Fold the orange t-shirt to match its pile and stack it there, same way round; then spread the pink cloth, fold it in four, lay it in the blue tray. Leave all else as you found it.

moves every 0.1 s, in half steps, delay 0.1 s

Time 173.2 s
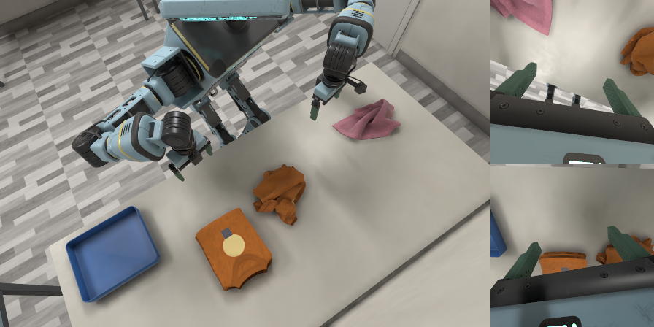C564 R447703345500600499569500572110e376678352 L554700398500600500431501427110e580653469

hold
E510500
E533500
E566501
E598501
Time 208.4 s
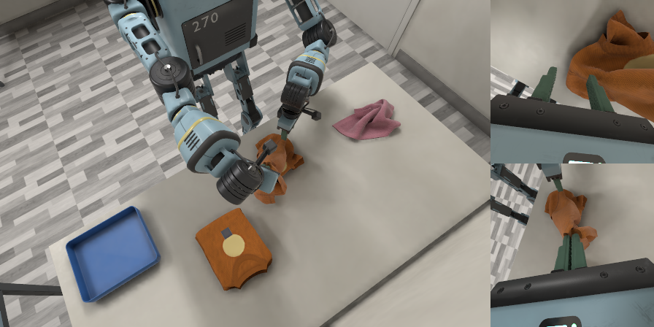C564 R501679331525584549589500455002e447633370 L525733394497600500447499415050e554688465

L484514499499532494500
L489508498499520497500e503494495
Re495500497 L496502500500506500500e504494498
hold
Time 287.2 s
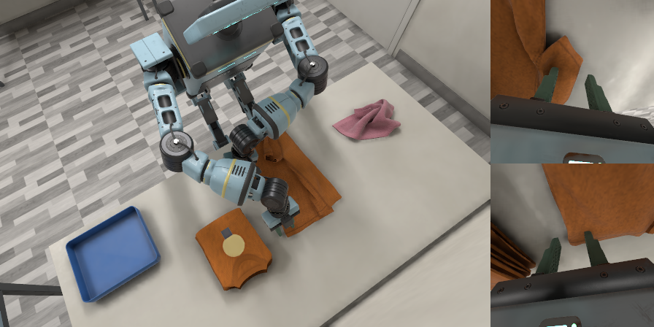C564 R518745302518594471584501554040e438682348 L477743356482598489409479463045e542682415

R500514496 L500516500
hold
hold
hold
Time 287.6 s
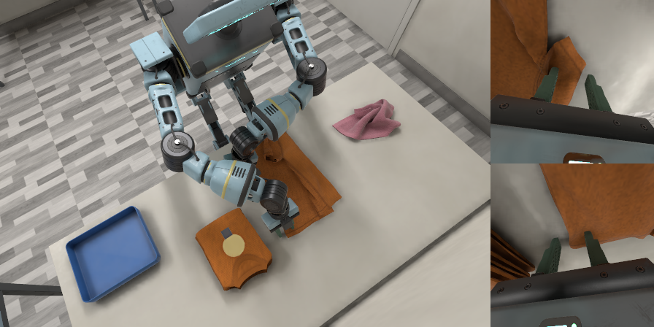C564 R518746301519594471584500554040e439683349 L477745356483598489409480463045e542683415

R498514499499500502496 L502512501500500500496
R503514499 L504512500
R504512500501502503496 L508512503
R507512504 L512512503502500501496
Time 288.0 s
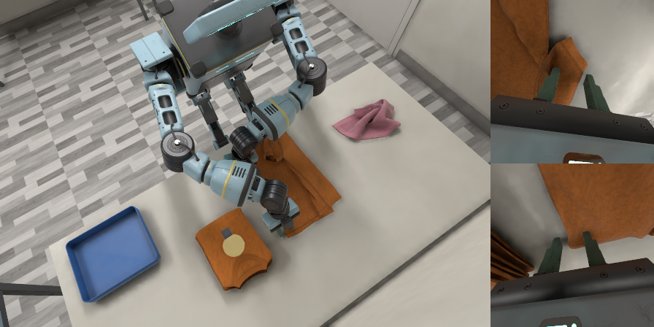C564 R518746302519594471584500554032e438683348 L477746356483598489409480463041e542683415

R507512504501500503496 L514512504
R508512505 L514512504500500500496
R508512505499500502496 L514514504
R508510505 L512514503500500500496
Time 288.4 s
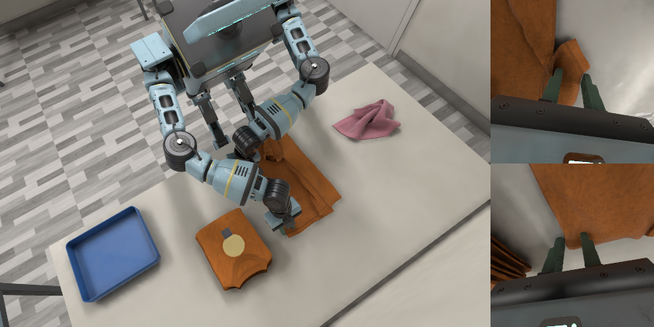C564 R520746303519594471584500554024e440683349 L479746357483598489409480463032e544683415

R506510506502500501496 L514514504
R505510503 L510512504502500501496
R503510502501500503496
L503512499500500500496
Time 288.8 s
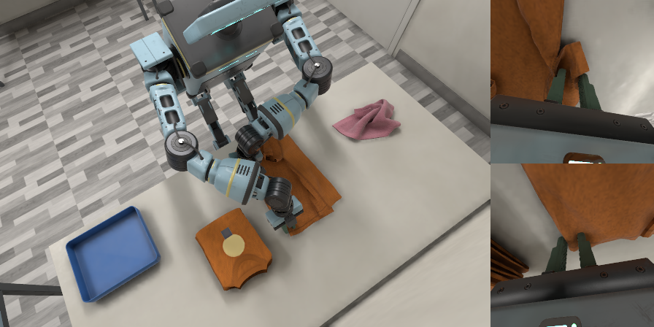C564 R521746303519594471584500554015e441683349 L481746358483598489409480463023e546684416

R500510500502500501496
L500512500500500500496
R498510499500500500497
L500510500500502500496
